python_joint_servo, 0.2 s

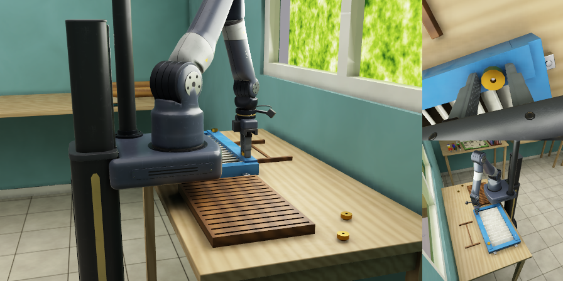R joints -36 46 112 -1 22 40, 336 201 36, 0 0 -100, -6 -100 0, 34. Torso joints 576. Base. Camera -185 -1174 448, 27 93 -24, 96 -28 0
arm.servo_j([-0.632, 0.798, 1.953, -0.012, 0.388, 0.698])
arm.gripper.move(0.034)
torso.move(0.576)
base.move(0.000, 0.000, 0.000)

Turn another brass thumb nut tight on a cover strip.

arm.servo_j([-0.632, 0.800, 1.954, -0.011, 0.384, 0.200])
